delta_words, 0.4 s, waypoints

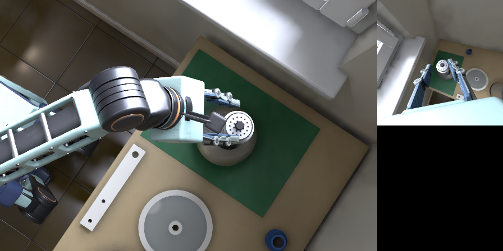R 80 865 81, 58 82 -2, -3 0 -100, 50. Base. Camera 1345, 1 100 8, 100 -1 0

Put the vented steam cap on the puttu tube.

done
